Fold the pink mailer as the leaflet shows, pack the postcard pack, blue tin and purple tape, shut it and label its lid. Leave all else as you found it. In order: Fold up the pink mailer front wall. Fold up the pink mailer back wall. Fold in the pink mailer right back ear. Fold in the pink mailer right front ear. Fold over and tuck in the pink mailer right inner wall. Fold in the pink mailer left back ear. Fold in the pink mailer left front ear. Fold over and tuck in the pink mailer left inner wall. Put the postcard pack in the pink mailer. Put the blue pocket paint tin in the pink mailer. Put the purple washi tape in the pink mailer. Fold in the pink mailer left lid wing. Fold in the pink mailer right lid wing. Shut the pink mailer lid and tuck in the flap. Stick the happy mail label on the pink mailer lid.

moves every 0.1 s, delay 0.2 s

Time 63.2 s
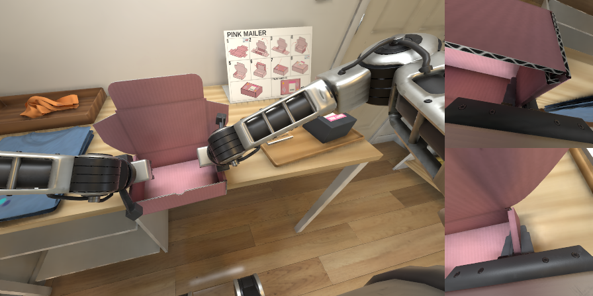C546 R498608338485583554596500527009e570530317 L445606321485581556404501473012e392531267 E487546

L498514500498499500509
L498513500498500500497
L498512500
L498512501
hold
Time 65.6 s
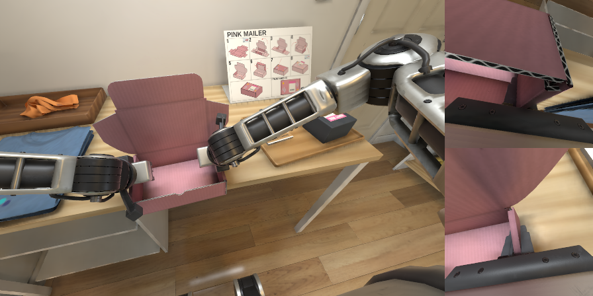C546 R498607338485582555596500527009e570530317 L444607321485582555404500473010e392531268 E487546

hold
L499510500
hold
hold
L499505500501500501490
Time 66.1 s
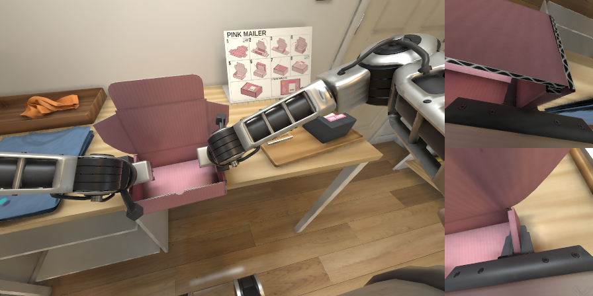C546 R498608338485583554596500526009e570530317 L444608321485583554404501472010e392532268 E487546

R499500502 L499500502
R499500509 L499498509
R500500518 L500499520
R501501529 L500500531e512496513
R500501538501500500500 L500500540501500501500
R500501540 L500499543
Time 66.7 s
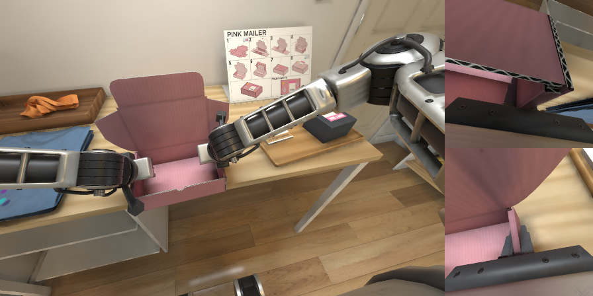C546 R498607342485582555596500527009e571530317 L444607325485582555404500473009e393531269 E487546

R501501541 L500499543501500500500
R500501541500500501500 L500500543501500500500
R500501540 L500500543
R500500540501500500500 L500500543501500501500
R500500540 L499500543
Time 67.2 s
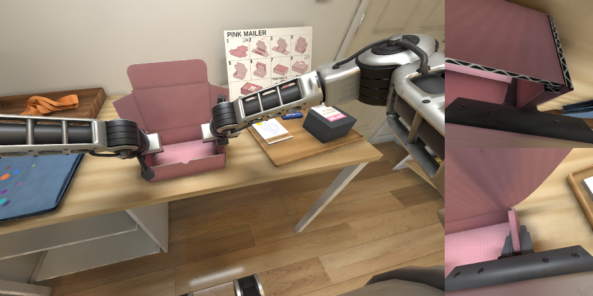C546 R499607364486582555597500525009e569531317 L445607348486582555403500475009e401531277 E487546

R500500541501500500500 L499500543501500500500
R500500539 L499499541
R500501532 L500500534
R500500524501500500525 L499499526501499501525
R499500513 L499499514
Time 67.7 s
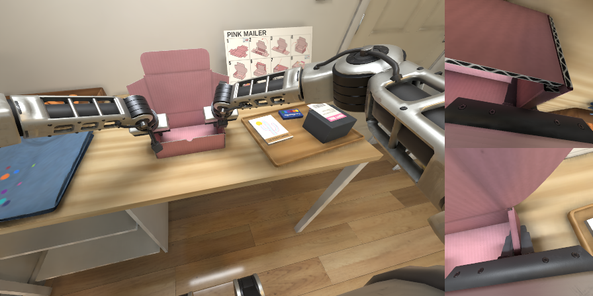C546 R499607386487582555597500524009e562534318 L445607371487582555403500477009e414535286 E487546

L499501504500499500500
hold
R501497500 L500497499
R502476494 L501477494
R505453485499500500508 L502456487500499499500
